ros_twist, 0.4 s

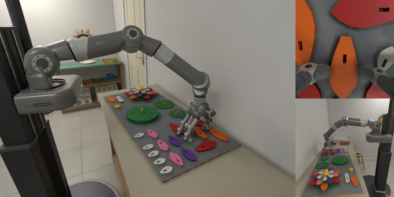R 757 -46 25, 1 -9 -100, -97 -25 2, 45, tips 0 -36 159, 30 111 167, 0 32 160, -30 111 167. Base. Camera 362 -762 563, 15 91 -39, 98 -18 -3

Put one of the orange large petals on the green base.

twist: {linear: {x: -0.052, y: 0.064, z: 0.123}, angular: {x: 0.00, y: 0.00, z: 0.00}}
gripper: {position: 0.030}
thumb: {thumb_x: 0.000, thumb_y: 0.000, thumb_z: 0.000}
index: {index_x: 0.000, index_y: -0.012, index_z: 0.006}
middle: {middle_x: 0.000, middle_y: 0.000, middle_z: 0.000}
ring: {ring_x: 0.000, ring_y: -0.012, ring_z: 0.006}
cmd_vel: {linear: {x: 0.000, y: 0.000}, angular: {z: 0.000}}
